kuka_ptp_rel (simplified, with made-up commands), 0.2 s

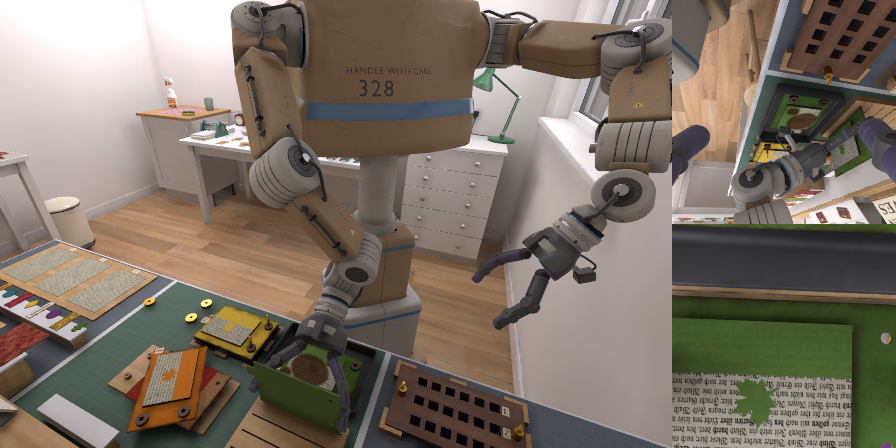R joints 51 4 -124 58 -69 -74 121, 419 -307 56, 66 -55 -50, 64 77 0, 126, tips 0 -81 142, 0 80 142. L joints 88 9 -127 67 -27 36 -38, 413 36 195, -21 -53 -82, 93 -38 0, 95, tips 0 56 146, 0 -55 147. Torso joints 670. Base. Camera 735 -343 560, -84 26 -48, 29 96 1

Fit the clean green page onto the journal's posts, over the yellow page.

R: PTP_REL {A1 0.07, A2 3.40, A3 6.25, A4 4.80, A5 -3.93, A6 -4.40, A7 -0.51}
L: GRIP(95.1)
